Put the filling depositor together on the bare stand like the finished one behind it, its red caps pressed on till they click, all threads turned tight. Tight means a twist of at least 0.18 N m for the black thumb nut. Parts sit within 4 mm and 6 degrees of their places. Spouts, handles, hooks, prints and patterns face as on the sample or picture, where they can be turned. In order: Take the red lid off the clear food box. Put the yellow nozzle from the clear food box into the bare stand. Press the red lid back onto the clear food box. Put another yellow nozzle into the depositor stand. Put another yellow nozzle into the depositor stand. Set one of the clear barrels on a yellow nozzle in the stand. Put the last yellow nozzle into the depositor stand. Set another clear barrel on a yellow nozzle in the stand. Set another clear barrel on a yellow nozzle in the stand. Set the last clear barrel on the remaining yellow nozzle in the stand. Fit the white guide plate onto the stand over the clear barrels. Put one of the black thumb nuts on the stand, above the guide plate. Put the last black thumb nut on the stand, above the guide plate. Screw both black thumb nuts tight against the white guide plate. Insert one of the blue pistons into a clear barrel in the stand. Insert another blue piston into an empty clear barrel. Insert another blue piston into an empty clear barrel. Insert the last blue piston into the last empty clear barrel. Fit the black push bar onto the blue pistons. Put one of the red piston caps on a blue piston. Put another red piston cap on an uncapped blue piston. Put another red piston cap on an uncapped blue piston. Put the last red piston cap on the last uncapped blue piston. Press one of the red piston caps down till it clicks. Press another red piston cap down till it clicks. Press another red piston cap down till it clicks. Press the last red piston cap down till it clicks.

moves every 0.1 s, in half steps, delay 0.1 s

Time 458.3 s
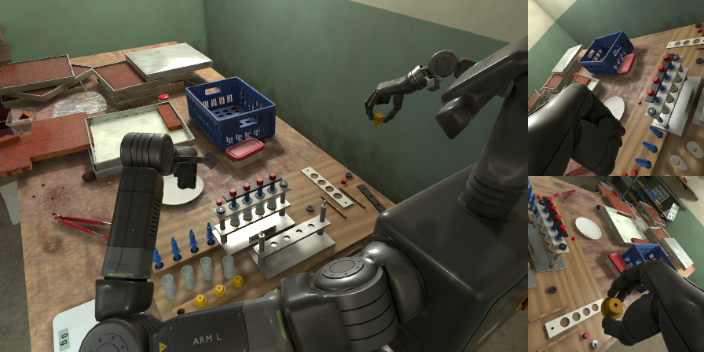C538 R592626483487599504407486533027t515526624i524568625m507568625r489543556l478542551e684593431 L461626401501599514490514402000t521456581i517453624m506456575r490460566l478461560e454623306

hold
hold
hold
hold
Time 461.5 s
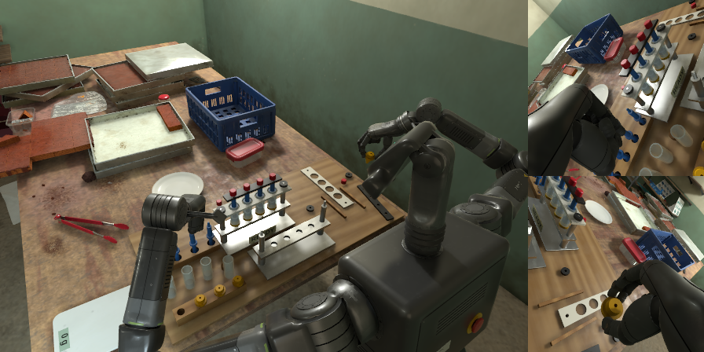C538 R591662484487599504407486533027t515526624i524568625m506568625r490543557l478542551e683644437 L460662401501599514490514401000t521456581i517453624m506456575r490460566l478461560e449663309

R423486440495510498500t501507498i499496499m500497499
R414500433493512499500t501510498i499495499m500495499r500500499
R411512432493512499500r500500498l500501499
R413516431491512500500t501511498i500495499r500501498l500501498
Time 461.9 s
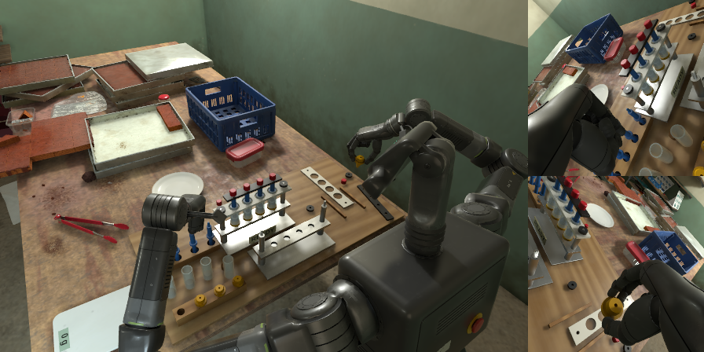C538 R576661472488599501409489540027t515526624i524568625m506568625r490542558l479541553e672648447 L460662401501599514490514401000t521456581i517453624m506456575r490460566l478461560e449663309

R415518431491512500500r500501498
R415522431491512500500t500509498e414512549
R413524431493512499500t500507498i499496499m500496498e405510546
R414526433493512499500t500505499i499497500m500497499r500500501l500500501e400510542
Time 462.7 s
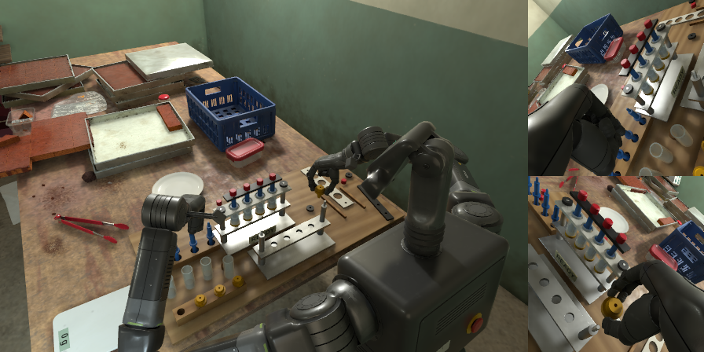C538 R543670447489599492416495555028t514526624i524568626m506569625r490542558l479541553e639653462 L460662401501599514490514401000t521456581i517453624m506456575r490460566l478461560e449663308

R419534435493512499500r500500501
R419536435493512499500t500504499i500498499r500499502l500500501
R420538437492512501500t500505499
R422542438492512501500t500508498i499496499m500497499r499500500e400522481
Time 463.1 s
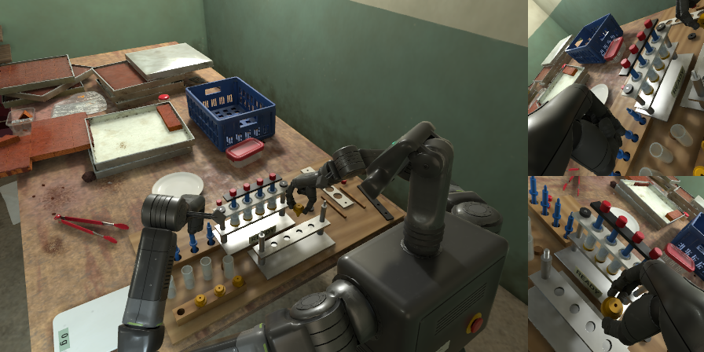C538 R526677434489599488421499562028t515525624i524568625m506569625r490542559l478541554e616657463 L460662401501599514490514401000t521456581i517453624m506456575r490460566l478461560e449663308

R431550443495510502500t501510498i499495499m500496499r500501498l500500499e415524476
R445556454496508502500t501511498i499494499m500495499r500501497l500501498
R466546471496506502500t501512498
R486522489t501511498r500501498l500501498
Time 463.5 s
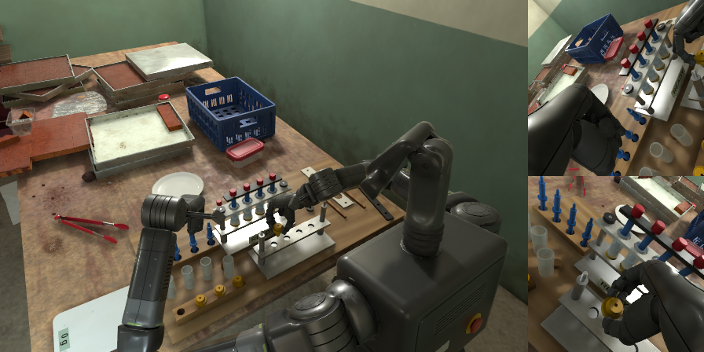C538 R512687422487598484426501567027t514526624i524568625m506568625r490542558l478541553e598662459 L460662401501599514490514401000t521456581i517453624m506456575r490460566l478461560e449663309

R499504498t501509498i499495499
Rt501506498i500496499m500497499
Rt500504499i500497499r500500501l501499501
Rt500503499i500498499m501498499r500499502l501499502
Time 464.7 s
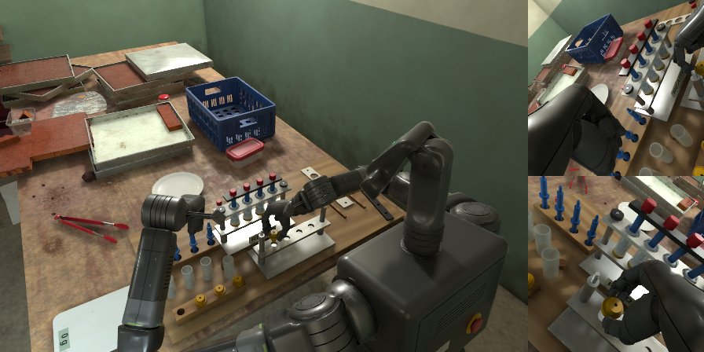C538 R510690421487598484427501568027t514526624i524568626m506568625r490543558l478541552e597664458 L460662401501599514490514401000t521456581i517453624m506456575r490460566l478461560e449663309

R503506497499500498500t501504499r500499502
R505516496m500499500l501499503
R503524497497500499500t500507498i500496499m500497499r500499502
R504526498t501512498i500494499m500495499l501500500
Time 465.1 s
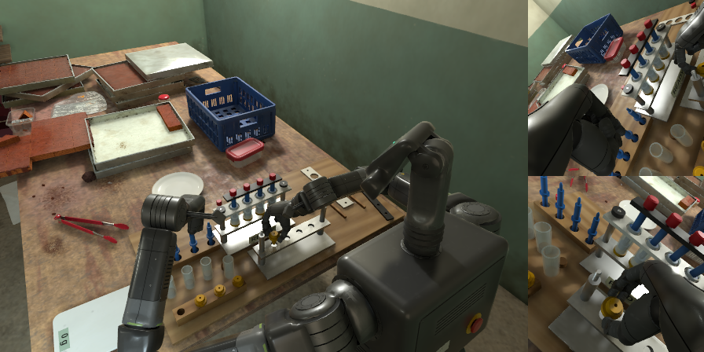C538 R510692421488598483427502568028t515526624i523568625m506569625r490542559l478541553e597665457 L460662401501599514490514401000t521456581i517453624m506456575r490460566l478461560e449663309

R504524500t501515497i499492499m500493498r500500498l500501498
R503518501t501516496i499492498m500492498
R502508499t501513497i499493498m500494498r500501498l500501498
Rt501509498i499495499m500495499r500501498
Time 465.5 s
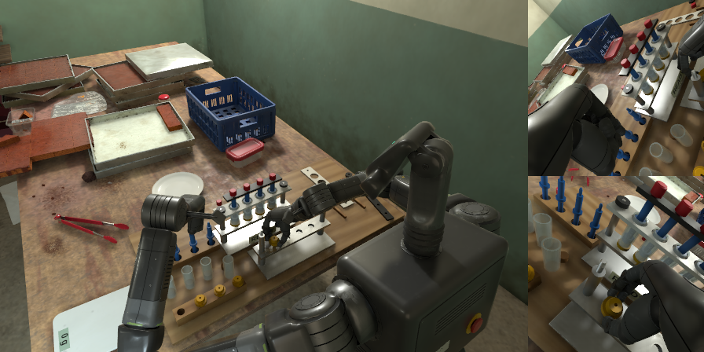C538 R510697421488598482427503568026t515527624i524568626m506568625r490542558l479541552e598668457 L460662401501599514490514401000t521456581i517453624m506456575r490460566l478461560e449663309

Rt501507498i499496499m500497499
Rt500505499i499497499m500498499r499500500
Rt500503499i500497499r500499502l501499501
Rt500502500i500499500m500499500r500500501l500500501
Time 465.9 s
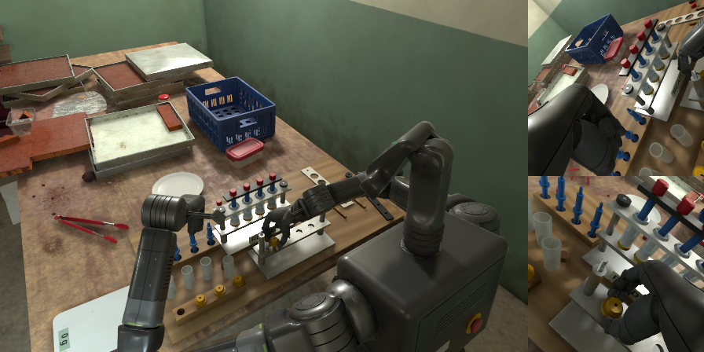C538 R510697421488598482427503568027t515526624i524568625m506569625r490543556l478542551e598668457 L460662401501599514490514401000t521456581i517453624m506456575r490460566l478461560e449663309

Rt500501500i500500501m500500501r500500499l500501500
Rt501500500i500501500m500501500l500501499
Rt500499500i500502500m500501500
Rt500498500i500502500m500502500
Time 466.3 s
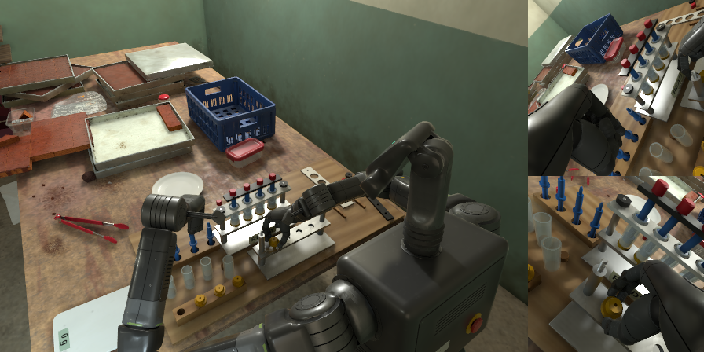C538 R510697421488598482427503568029t514525624i524569626m506570626r490542557l478542552e598668457 L460662401501599514490514401000t521456581i517453624m506456575r490460566l478461560e449663308

Rt500497500i500503500m500504500
Rt500495500i500504500m500505500r500500502l500498503
Rm500503500r500498506l500499503
Rr500500505l500499503
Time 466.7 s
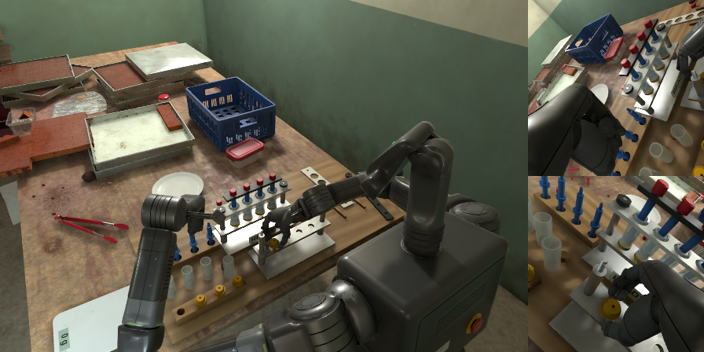C538 R510697421488598482427503568036t514522624i524573626m506574625r490542557l478542552e598668457 L460662401501599514490514401000t521456581i517453624m506456575r490460566l478461560e449663308

Rr500499502l501498504
Rr500500502
Rl501499503
Rr500500502
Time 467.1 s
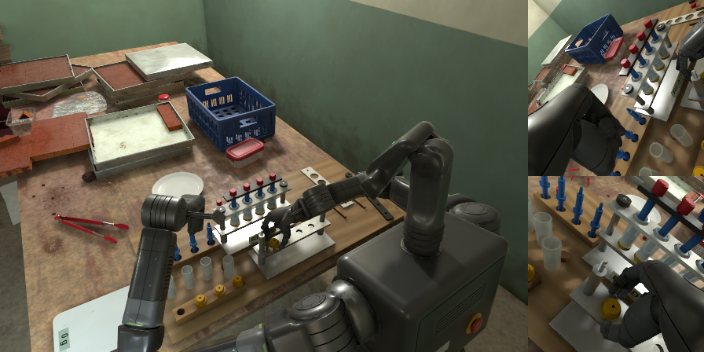C538 R510697421488598482427503568040t514520624i524575626m506575625r490541562l479539557e598668457 L460662401501599514490514401000t521456581i517453624m506456575r490460566l478461560e449663309

Rr500500502l500500502
Rr500500502
Rr500500502
hold
Rr500499501
Lt500500506i499489503m500500505
Lt498510530i500471505m499495523
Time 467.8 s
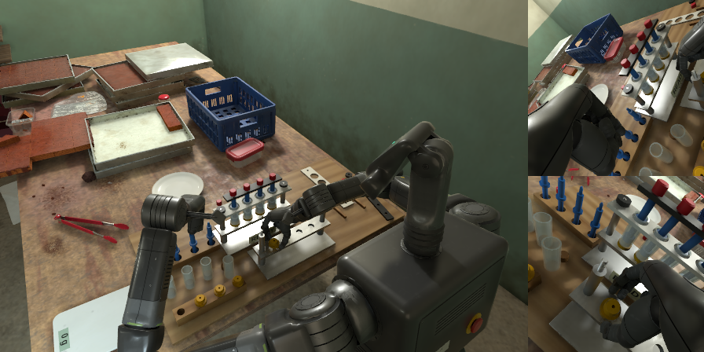C538 R510697421488598482427503568040t514520624i524575626m506575625r490541566l479539559e598668457 L460662401501599514490514401000t521456581i517453624m506456575r490460566l478461560e449663309

Lt495534543i504454502m498472543
Lt495552533i506456497m498449543l501500500
Li506472496m499451526
Lt499525499i504485496m503469506
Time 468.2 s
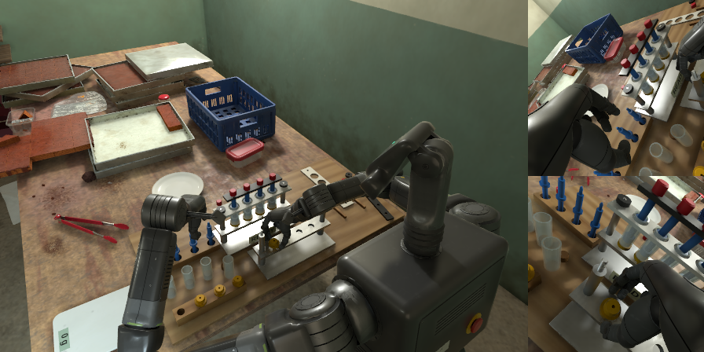C538 R510697421488598482427503568040t514520624i524575626m506575625r490540566l479539559e598668457 L460662401501599514490514401051t517486624i520410628m503431619r490460566l478461560e449663309

Lt499510498m502483499
hold
Li500496499
R502496499 L504502494500494500500t500491501i500502500m500506500
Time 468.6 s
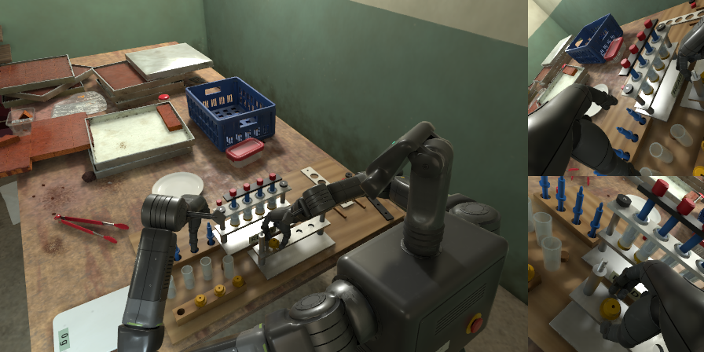C538 R510697421488598482427503568040t514520624i524575626m506575625r490540566l479539559e598668457 L460662401501599514490514401096t515512623i524398626m506395625r490460566l479461560e449663309

R502488499 L502514479498482501500t500489501i500508500m500512500
R504474500 L502530464496472500500t500487501i500512500m500512500
R507450501502498499500 L501544458494466501500t500488500i500510500m501512500
R516434511503496501500e504458514 L501554458494466501500t500488500i500511500m501512500
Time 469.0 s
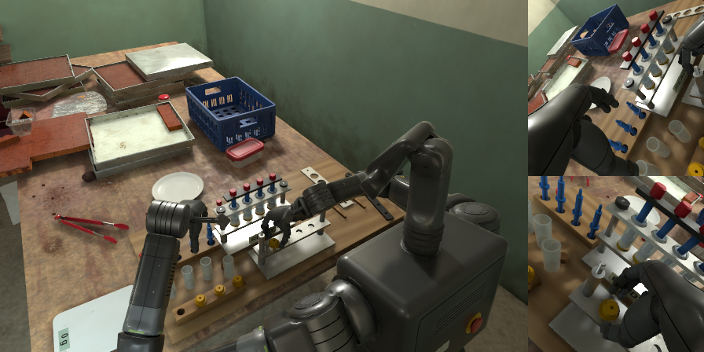C538 R510695421488598482427503568040t514520624i524575626m506575625r490540566l479539559e598667457 L460665397500599512500512401080t515501624i523406626m506405625r490460566l479461560e450661302

R534430529505492502500 L500556461496466500500t500488500i500511500m500512500e524410411
R556436547508488503500 L501558462495468498500t500489500i500511500m500511500e530352419
R570440559511486504500 L503562462495468498500t500497500i500504500m500505500e533338442
R574442564511484506500 L504570459495466498500t500498500i500505500m500504500e528382470
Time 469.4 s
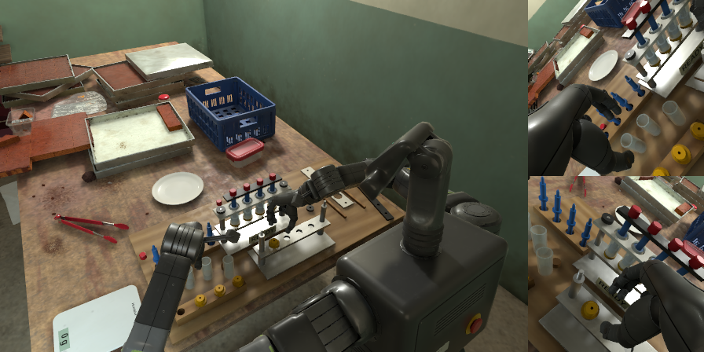C538 R516683426488598485423500564040t514520624i524575626m506575625r490540566l479539559e604659461 L459677389498600508523508403051t515486625i523420626m506420625r490460566l479461560e454643285

R575448565511484506500 L501578458495466498500t500501500i500501500m500501500
R577450566513484505500 L499584459495466498500t501489499i500507499m500506499r500500499l500499498
R578454564513484505500 L499584468497472497500t500498500i500501500m500501500r501500500l500499500
R579454566512482508500 L501578478497480499500t500492499i500505499m500504499r500500499l500500499
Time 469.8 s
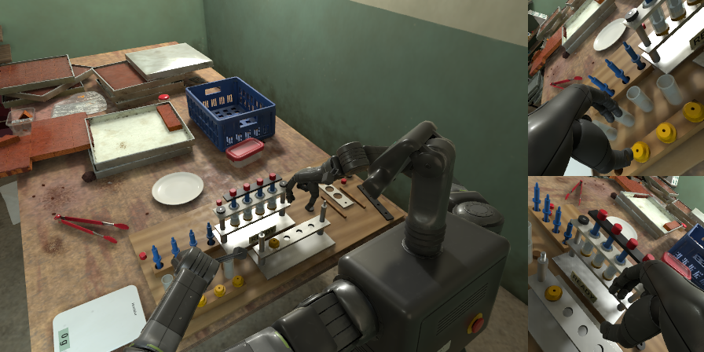C538 R531672439485599492417492555040t514520624i524575626m506575625r490540566l479539559e625654463 L459692381498600504545504411044t515483624i523424625m506424625r490460566l479461559e458628281

R580454567512482508500 L501550488t500503500i500498500m500498500r500500501l501500501
R581458569512482508500 Lt500503500
R581458569510482509500 Lm500498501
R583462568510482509500
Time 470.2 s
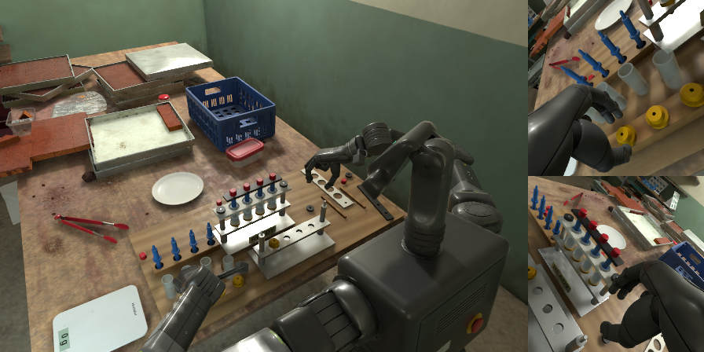C538 R546664453480598498412483544040t514520624i524575626m506575625r490540566l479539559e648652459 L459703378499600503552503415040t515480624i523425625m506425625r490460566l479461560e457632282

R581462569510484509500
R583464570510484509500
R582468571510482509500
R583474570511482510500
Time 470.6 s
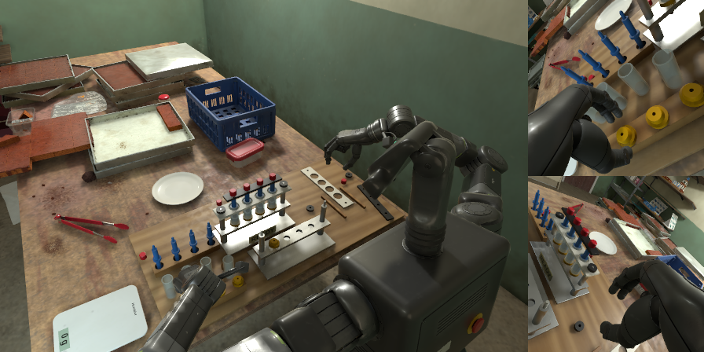C538 R562656467474597502409475532040t514520624i524575626m506575625r490540566l479539559e667649451 L459703378498600502552503415043t515482624i523424625m506425625r490460567l479461560e457632282

R582488571511482510500
R573500562510484509500
R546504539507490506500
hold
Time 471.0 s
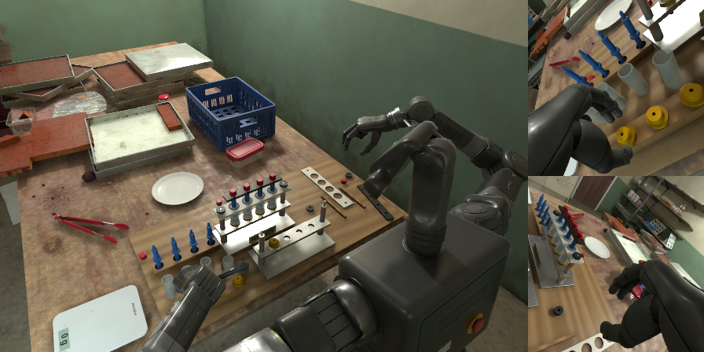C538 R577653481467594506408467519040t514520624i524575626m506575625r490540566l479539559e678648442 L459703378498600502552503415043t515482624i523424625m506425625r490460567l479461560e457632282

hold
hold
hold
hold
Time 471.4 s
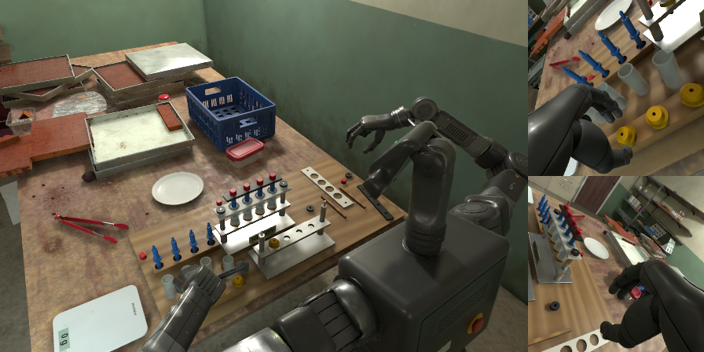C538 R580654483466594506408465517040t514520624i524575626m506575625r490540566l479539559e679648441 L459703378498600502552503415043t515482624i523424625m506425625r490460567l479461560e457632282

hold
R498500496
hold
hold
hold
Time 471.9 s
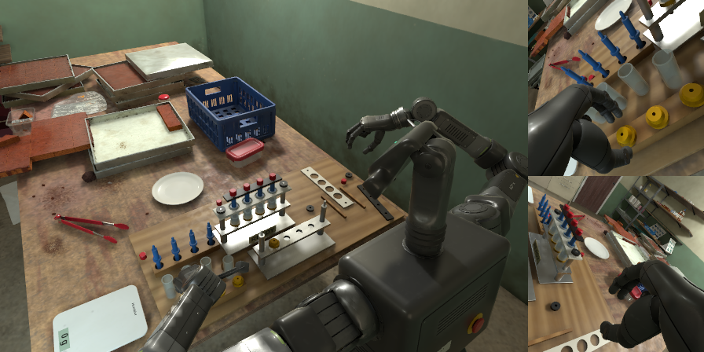C538 R579654483466594506408466517040t514520624i524575626m506575625r490540566l479539559e679648441 L459703378498600502552503415043t515482624i523424625m506425625r490460567l479461560e457632282

L501514497500498500500
L500526496499498498500t500497500i500502500m500503500
L500526496t500495500i500504500m500505500
L499514498t500495500i500504500m500505500
L500506500t500496500i500504500m500505500
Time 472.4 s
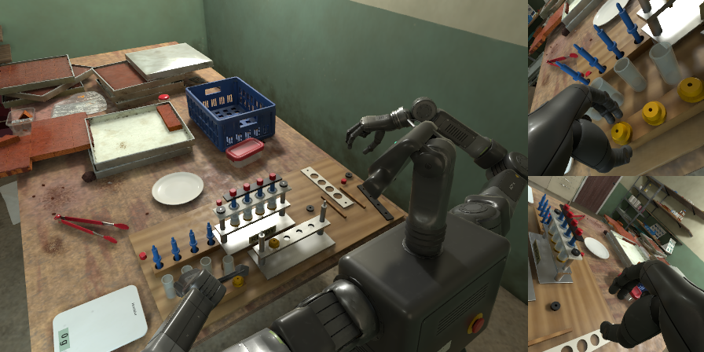C538 R579654483466594506408466517040t514520624i524575626m506575625r490540566l479539559e679648441 L459707377499600502553502415036t515479624i523427625m506428625r490460567l479461560e456634282

Lt500496500i500504500
Li500501500m500502499r500500499
Lt500495499i500501500m500503499r500500498l500500499
Lt500493499i500503500m500505499l500500498
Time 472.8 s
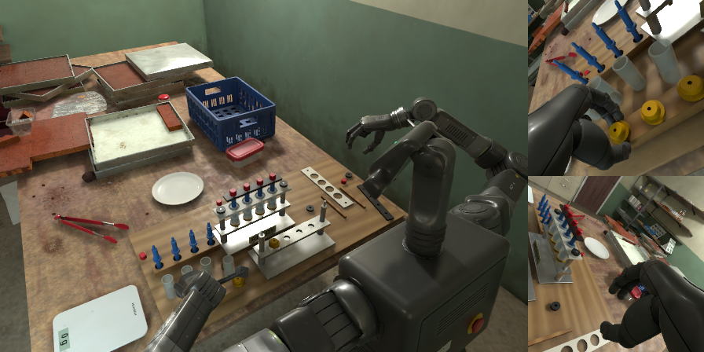C538 R579654483466594506408466517040t514520624i524575626m506575625r490540566l479539559e679648441 L459708378499600502553502415031t515476624i523430625m506431625r490460566l479461560e456635282

L499496498r500500498l500500498
L499492498l500500498
L502484499t500493498i500503499m500506498r500499498
L502470499t500491498i500505499m499507498r500499498l500500498
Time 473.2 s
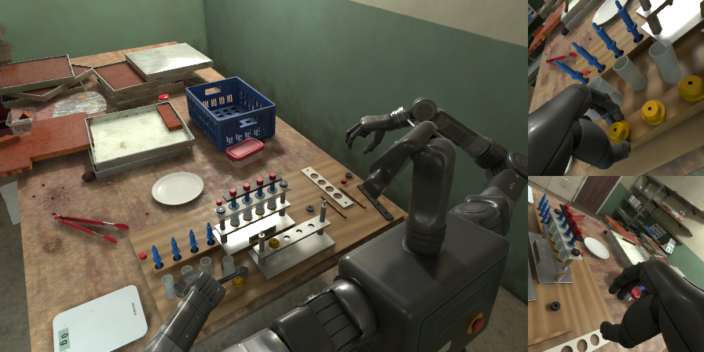C538 R579654483466594506408466517040t514520624i524575626m506575625r490540566l479539559e679648441 L459708377499600502553502415029t515475624i524431626m507431626r490460564l479461558e457634282

L502452499t500493499i500503500m500505499r500500497l500499498
L503436501t501490498i499504499m500506498r500500497l501499498
L510418507500502500500r500500497l501499498
L520404515500504500500t500492498i499503499m500505498r500500497l500499498
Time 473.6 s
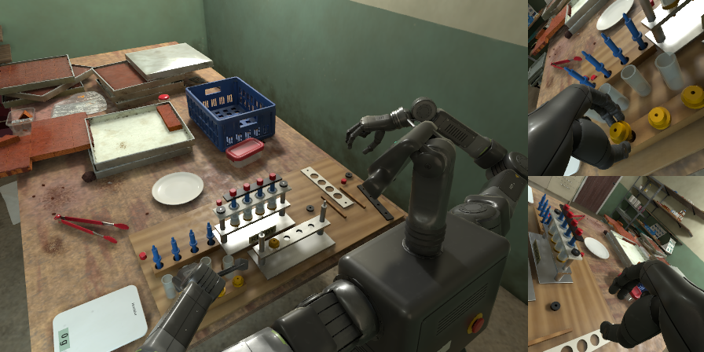C538 R579654483466594506408466517040t514520624i524575626m506575625r490540566l479539559e679648441 L459697378499600502553502415028t515475624i524432625m507432626r490459560l479460555e458627281

L529410522500506500500t500494499i500502500m500504499r499499498
L535434524500508500500
L531456521e466648541
Re500496500 L529464520502504499500t500494499i500502499e472666569
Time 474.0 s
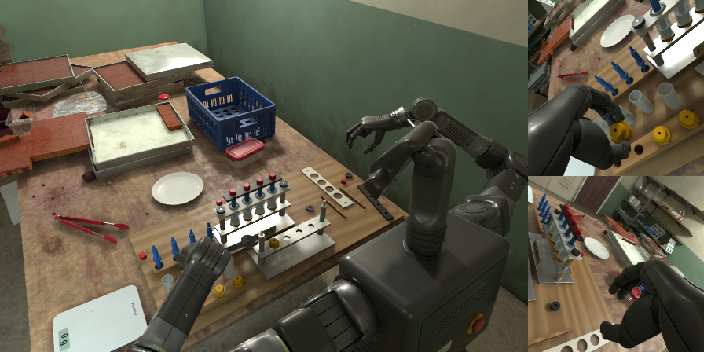C538 R580654483466594506408466517040t514520624i524575626m506575625r490540566l479539559e679648441 L464683382499600502550502413028t515475624i524432626m507432626r490459558l478459553e456634282

L533462525502506499500t500496499i500501499m500503499r500500501l501501501e475636592
R502496499 L547460536500510500500t500497499r500500502l501501502
L562458547498514501500t500495499r500500503
L576458558498516501500t500491499i499502500m499505499r500500501e476522653
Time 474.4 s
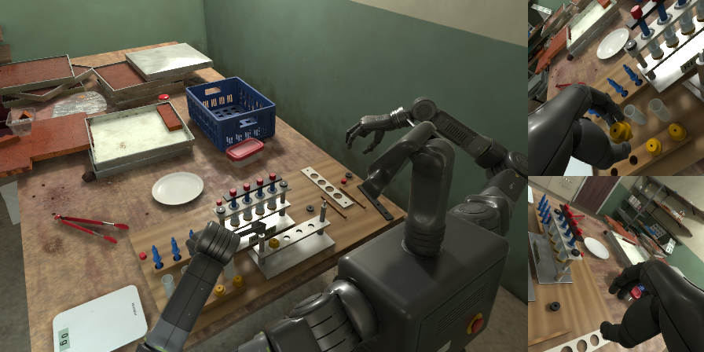C538 R579654483466594506408466517040t514520624i524575626m506575625r490540566l479539559e679647441 L471676387500600503546503411029t515476624i524432625m507432626r490459559l479460554e451661299

L584464561498516501500t501487497i499505499m499507498r500499499l500500499e481484640
L589472563500518500500t501485497i499506499m499508498r500499497l500500498e488460626
L590480565502518499500t501489498i499505499m500506498e497450613
L590488565502518499500t500492498i499503499m500505498r500499497l500499498e505446605
